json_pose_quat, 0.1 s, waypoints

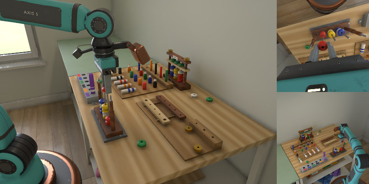R 407 -223 942, 0 0 -100, 19 98 0, 29. Base. Camera 135 -838 1258, 49 74 -45, 83 -56 -1
{"arm": {"position": [0.407, -0.223, 0.942], "rotation": [0.000, 0.095, 0.995, 0.001], "gripper": 0.029}, "base": [0.000, 0.000, 0.000]}

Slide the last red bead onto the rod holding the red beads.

{"arm": {"position": [0.407, -0.223, 0.939], "rotation": [-0.001, 0.102, 0.995, -0.001], "gripper": 0.000}, "base": [0.000, -0.001, 0.000]}
